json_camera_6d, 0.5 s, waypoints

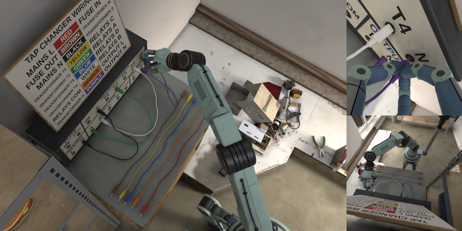R -104 -222 1282, -66 -15 73, 24 -97 2, 2, tips 0 -12 144, 2 1 140, -11 7 145. Base. Camera 1246, 7 -39 -92
{"arm": {"position": [-0.104, -0.222, 1.282], "rotation": [-0.708, -0.188, -0.681, 0.240, -0.971, 0.019], "gripper": 0.002, "thumb": [0.000, -0.012, 0.144], "index": [0.002, 0.001, 0.140], "middle": [-0.011, 0.007, 0.145]}, "base": [0.000, 0.000, 0.000]}

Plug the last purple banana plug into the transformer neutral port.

{"arm": {"position": [-0.118, -0.229, 1.288], "rotation": [-0.709, -0.189, -0.679, 0.239, -0.971, 0.020], "gripper": 0.006, "thumb": [-0.001, 0.007, 0.132], "index": [-0.009, -0.006, 0.132], "middle": [0.010, -0.011, 0.127]}, "base": [0.000, 0.000, 0.000]}
